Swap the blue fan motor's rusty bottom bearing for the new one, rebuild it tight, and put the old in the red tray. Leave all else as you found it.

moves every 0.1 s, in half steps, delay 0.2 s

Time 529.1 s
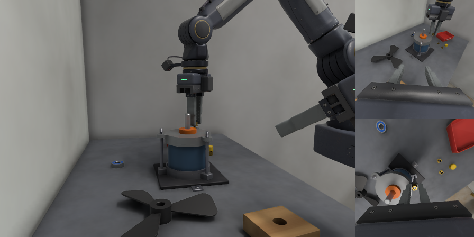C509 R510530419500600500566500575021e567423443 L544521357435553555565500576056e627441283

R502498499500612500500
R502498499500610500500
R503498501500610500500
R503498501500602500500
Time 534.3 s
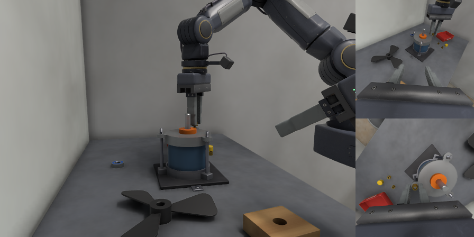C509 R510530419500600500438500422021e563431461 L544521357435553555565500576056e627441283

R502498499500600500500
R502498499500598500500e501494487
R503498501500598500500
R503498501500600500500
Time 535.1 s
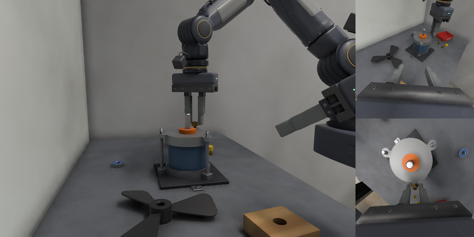C509 R510530419500600500411500545021e565427454 L544521357435553555565500576056e627441283

hold
R502500499500500500480
R502500499500496500500
R503498501500490500500
R503498501500474500500
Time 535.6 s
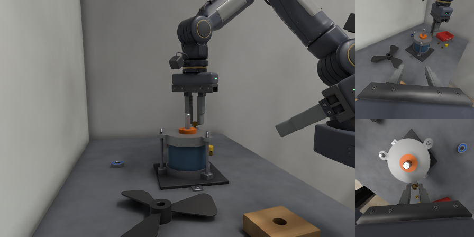C509 R510530419500600500411501545021e564427454 L544521357435553555565500576056e627441283

R503498501500456500500
R503498501500434500500
R503498501501416502500
R503498501501408502500
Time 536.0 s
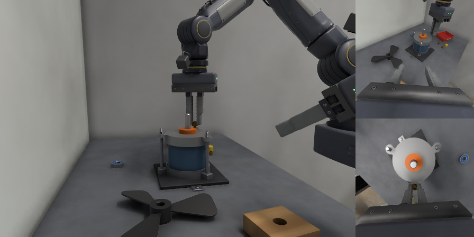C509 R510530419501600500401501514012e564428456 L544521357435553555565500576056e627441283

R503498501500408500500
R503500501500408500500
R503500501500408500500
R503498501500408500500e492516521
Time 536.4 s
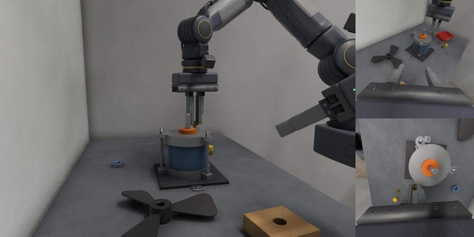C509 R510530419500600500416500446012e563429459 L544521357435553555565500576056e627441283

R503498501500414500500
R503494501500444500500
R503492501
hold
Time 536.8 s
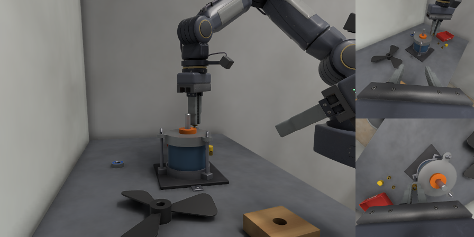C509 R510530419500600500459500409012e562432463 L544521357435553555565500576056e627441283

R502496499
hold
hold
R500478504500514500500
R496460515500530500500
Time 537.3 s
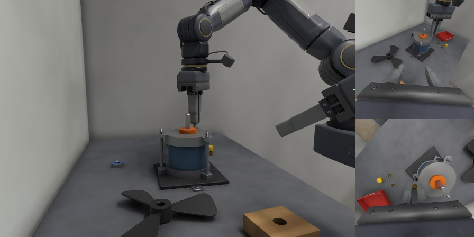C509 R510529419500600500460500408012e563432462 L544521357435553555565500576056e627441283

R487468545501556502500
R478488573500578500500
R472500585500586500500
R472504585500588500500
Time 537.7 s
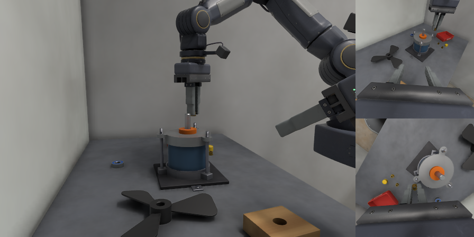C509 R508523426500600500433500426012e567428463 L544521357435553555565500576056e627441283

R475512577500590500500
R478524564502590499500
R485542549503590501500
R491556533501590502500
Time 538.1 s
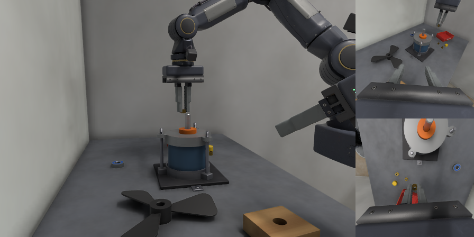C509 R502526443501600500401501484012e566430465 L544521357435553555565500576056e627441283

R497568517501590502500
R499582507500590500500
R501584502500586500500e458536490
R502576499500578500500
